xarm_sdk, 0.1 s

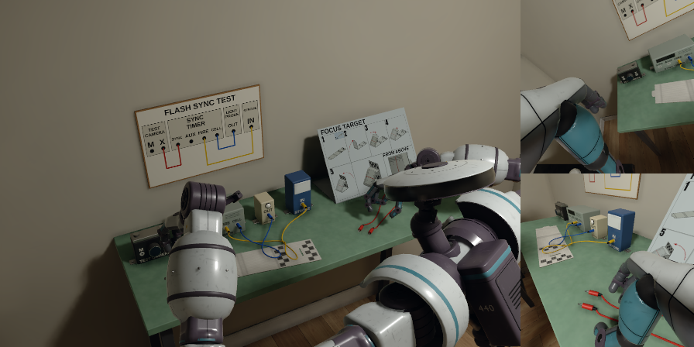R 518 -377 61, -12 50 -86, 98 22 -1, 39, tips 23 17 146, 22 99 147, 8 55 93. L 592 424 325, 0 0 -100, -100 0 0, 119, tips 22 14 152, 30 -130 154, 6 -130 154. Base. Camera -294 1024 1162, 62 -61 -50, -72 -69 -6
right.set_servo_cartesian([517.5, -377.5, 60.7, -179.5, -31.0, 102.4])
right.set_gripper_position(279)
right.move_thumb(22.6, 17.2, 145.5)
right.move_index(22.3, 98.8, 146.8)
right.move_middle(8.3, 54.6, 93.0)
left.set_servo_cartesian([591.6, 424.2, 325.4, 180.0, 0.0, -90.0])
left.set_gripper_position(850)
left.move_thumb(21.5, 13.7, 151.9)
left.move_index(29.9, -129.7, 153.6)
left.move_middle(5.8, -130.2, 154.5)
base.move(0.0, 0.0, 0.0)

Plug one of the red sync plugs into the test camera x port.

right.set_servo_cartesian([509.9, -353.2, 44.4, -179.3, -32.5, 102.1])
right.move_thumb(22.5, 17.1, 145.5)
right.move_middle(8.8, 54.1, 92.4)
